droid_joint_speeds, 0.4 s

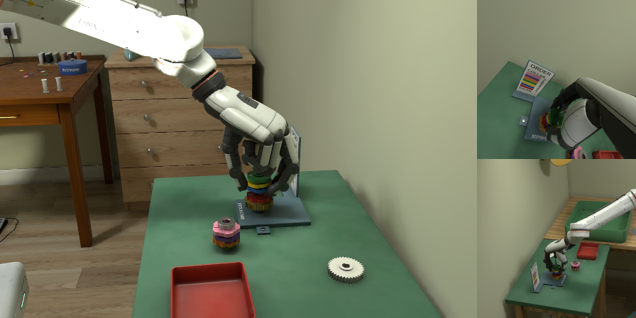R joints -18 5 109 -53 51 55, 634 102 71, 2 -1 -100, 89 -46 2, 39, tips 21 35 176, 34 96 178, 9 95 178, -14 58 82, -30 59 74. Torso joints 321. Base. Camera 393 -658 454, 24 89 -39, 97 -26 -1

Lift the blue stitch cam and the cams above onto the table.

[0.00, -0.10, -0.25, 0.09, 0.33, -0.38, 0.83, 0.000, 0.000, 0.000, 0.000, 0.000, 0.000, 0.000, 0.000, 0.000, -0.003, 0.005, -0.005, -0.001, 0.001, -0.004, 0.000, 0.000, 0.000, 0.000]
